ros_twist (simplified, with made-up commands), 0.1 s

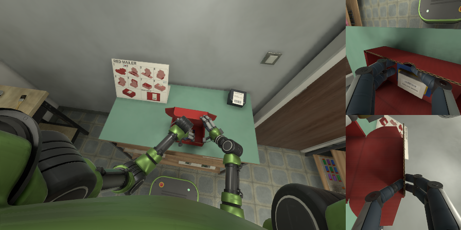R 506 -99 212, 78 63 1, -7 6 100, 0, tips 0 -5 143, 12 9 145, -12 7 145. L 425 -37 56, 6 -47 -88, 2 88 -47, 31, tips 0 25 146, 12 -24 146, -12 -23 147. Base. Camera 97 10 935, 48 8 -87, 17 -99 0

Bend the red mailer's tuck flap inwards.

right_twist: {linear: {x: 0.001, y: 0.003, z: 0.056}, angular: {x: 0.26, y: 0.88, z: -0.33}}
right_gripper: {position: 0.000}
right_thumb: {thumb_x: 0.000, thumb_y: 0.000, thumb_z: 0.000}
right_index: {index_x: 0.000, index_y: 0.000, index_z: 0.000}
right_middle: {middle_x: 0.000, middle_y: 0.000, middle_z: 0.000}
left_twist: {linear: {x: 0.003, y: 0.002, z: -0.002}, angular: {x: 0.00, y: 0.00, z: 0.00}}
left_gripper: {position: 0.032}
left_thumb: {thumb_x: 0.000, thumb_y: 0.000, thumb_z: 0.000}
left_index: {index_x: 0.000, index_y: -0.008, index_z: 0.009}
left_middle: {middle_x: 0.000, middle_y: 0.000, middle_z: 0.000}
cmd_vel: {linear: {x: 0.000, y: 0.000}, angular: {z: 0.00}}
